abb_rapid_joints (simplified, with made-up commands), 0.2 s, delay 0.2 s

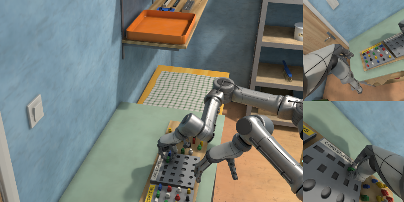R joints 84 48 -78 106 57 -90 89, 704 -138 42, -6 -11 -99, 97 -25 -3, 4, tips 16 34 134, 17 62 135, 7 48 68, -11 46 61. L joints 105 82 -67 106 -88 85 -131, 549 246 278, 0 0 -100, -100 0 0, 104, tips 9 10 133, 25 -112 135, 6 -113 135, -11 -113 131. Torso joints 502. Base. Camera 751 1284 1164, 2 -86 -50, -100 -2 1
T_ROB_R: MoveAbsJ [84.3,47.8,-78.1,106.1,56.8,-90.1,89.2], v10, fine, tool0;
T_ROB_R: g_MoveTo 4.4;
T_ROB_R: Set_thumb [15.9,34.3,134.4];
T_ROB_R: Set_index [17.2,62.2,135.1];
T_ROB_R: Set_middle [7.2,47.7,68.4];
T_ROB_R: Set_ring [-11.1,46.1,60.6];
T_ROB_L: MoveAbsJ [104.7,82.2,-67.2,106.1,-88.5,85.3,-130.7], v10, fine, tool0;
T_ROB_L: g_MoveTo 103.7;
T_ROB_L: Set_thumb [8.8,9.9,133.1];
T_ROB_L: Set_index [24.9,-112.5,134.8];
T_ROB_L: Set_middle [6.5,-112.6,135.3];
T_ROB_L: Set_ring [-11.4,-113.2,131.3];
Set_torso [501.7];
Set_base [0.0,0.0,0.0];

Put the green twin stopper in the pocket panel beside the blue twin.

T_ROB_R: MoveAbsJ [86.0,49.9,-75.7,107.2,59.7,-90.4,86.0], v150, fine, tool0;
T_ROB_R: g_MoveTo 16.0;
T_ROB_R: Set_thumb [14.5,28.1,134.4];
T_ROB_R: Set_index [16.4,73.3,135.3];
T_ROB_R: Set_middle [6.3,46.7,78.4];
T_ROB_R: Set_ring [-11.0,44.1,70.1];
T_ROB_L: MoveAbsJ [104.8,82.2,-67.1,106.2,-88.5,85.4,-130.6], v10, fine, tool0;
